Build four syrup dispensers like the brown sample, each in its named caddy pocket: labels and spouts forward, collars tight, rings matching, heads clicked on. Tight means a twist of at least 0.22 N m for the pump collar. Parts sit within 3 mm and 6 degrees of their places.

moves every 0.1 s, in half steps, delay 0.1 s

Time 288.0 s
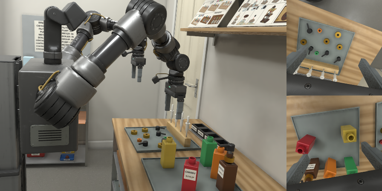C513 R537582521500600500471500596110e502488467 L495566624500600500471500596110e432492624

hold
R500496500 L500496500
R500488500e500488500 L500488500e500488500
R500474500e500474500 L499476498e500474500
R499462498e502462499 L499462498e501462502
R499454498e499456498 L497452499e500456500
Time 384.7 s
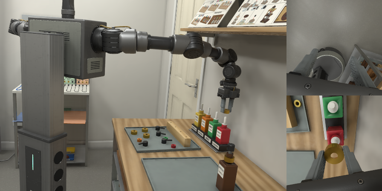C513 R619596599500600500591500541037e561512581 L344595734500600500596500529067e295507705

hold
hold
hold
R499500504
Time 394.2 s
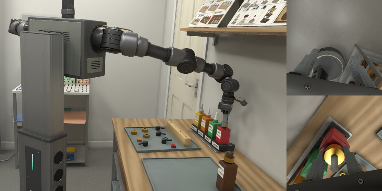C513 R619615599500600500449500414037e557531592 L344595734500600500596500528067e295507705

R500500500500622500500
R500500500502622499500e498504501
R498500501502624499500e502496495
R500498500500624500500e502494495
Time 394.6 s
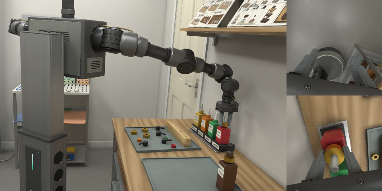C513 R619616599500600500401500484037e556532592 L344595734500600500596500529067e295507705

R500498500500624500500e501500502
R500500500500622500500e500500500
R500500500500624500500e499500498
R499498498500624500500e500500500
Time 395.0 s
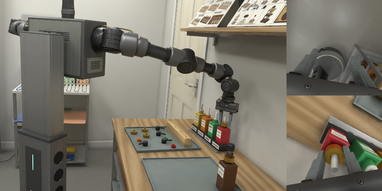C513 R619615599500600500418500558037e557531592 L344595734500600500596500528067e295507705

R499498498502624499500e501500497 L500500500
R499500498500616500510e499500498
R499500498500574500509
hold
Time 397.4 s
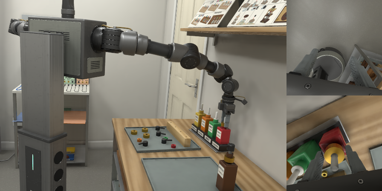C513 R619615599500600500513500401046e559525586 L344595734500600500596500529067e295507705

R500500500500376500500e499498496
R500498500502376499500e501502497
R500500500502376499500e499504498
R499500498500386500460e500500500
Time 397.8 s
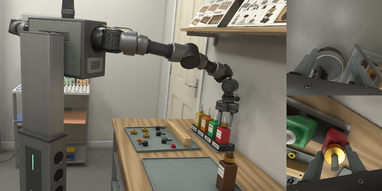C513 R619615599500600500585500447046e559525585 L344595734500600500596500528067e295507705

R499500498500426500460
R498500501500470500460
R500500500500496500463
hold
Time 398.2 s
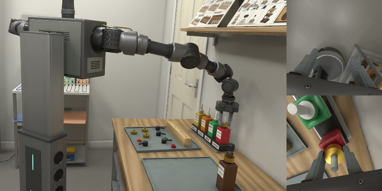C513 R619616599500600500600500499037e559524585 L344595734500600500596500529067e295507705

hold
R500500500500500500500
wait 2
R500500500500548500504
R500500500500598500500
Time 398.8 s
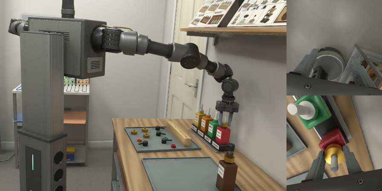C513 R619616599500600500600500499037e559524585 L344595734500600500596500529067e295507705

R500500500500622500500e486538534
R499500498500622500500 L502500499
R497500499500622500500e492520520
R497500499500624500500e498506507
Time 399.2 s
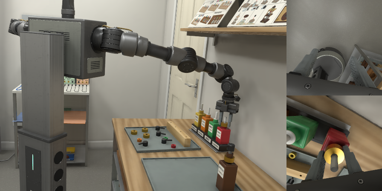C513 R620616599500600500571500430037e557531591 L344595734500600500596500529067e295507705

R499500498500622500500e499502503
R499500498500622500500e500500500
R500500500501622502500e501498497
R500500500499624503500e500500500
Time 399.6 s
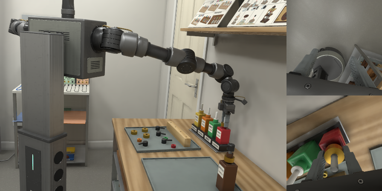C513 R620616599501600500491501400037e557532591 L344595734500600500596500529067e295507705

R498500501498622501500e499500503
R498500501500624500500e501500502
R497500499500622500500e501498497
R498500501500622500500e499502503 L497500499
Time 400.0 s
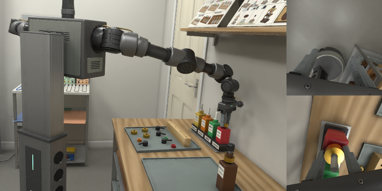C513 R620616599500600500417500444037e557532592 L344595734500600500596500528067e295507705

R499500503500624500500e500498500
R499500503500622500500e500498500
R500500500502622499500e500502500
R500500500502624499500e500502500
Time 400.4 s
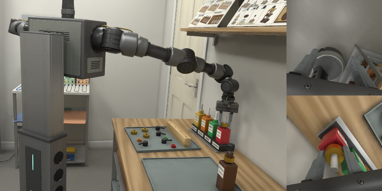C513 R619616599500600499404500528037e557531592 L344595734500600500596500528067e295507705

R500500500500624500500e501498497
R500500500501624502500e502498499
R500500500502624499500e501502502
R498500501500614500510e501496496
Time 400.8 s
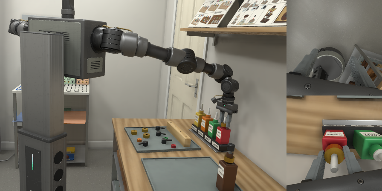C513 R620616599500600500461500592037e557532592 L344595734500600500596500528067e295507705

R500500500500574500509
hold
R500500500
R499500498500492500500 L501500502
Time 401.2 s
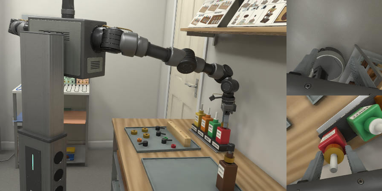C513 R619616599500600500515500599046e557531592 L344595734500600500596500529067e295507705

R499500498500452500500
R499500498500408500500e515470469
R500498500500382500500
R499498498500378500500
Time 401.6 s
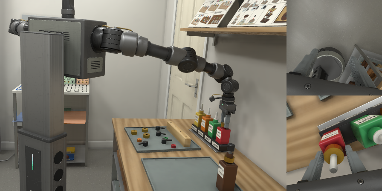C513 R619616599500600500482500598046e558529589 L344595734500600500596500529067e295507705

R499498498500378500500e505488490
R500500500501380502500 L500500500
R501500502500378500500e499504503
R501500502500378500500e501502502
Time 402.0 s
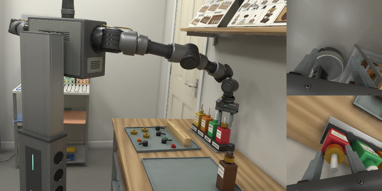C513 R619616598500600500413500549046e559525585 L344595734500600500596500529067e295506705

R499500498500380500500e502500499
R499500498500378500500e499500498
R500500500500378500500e501500502
R501500502500378500500e499502503
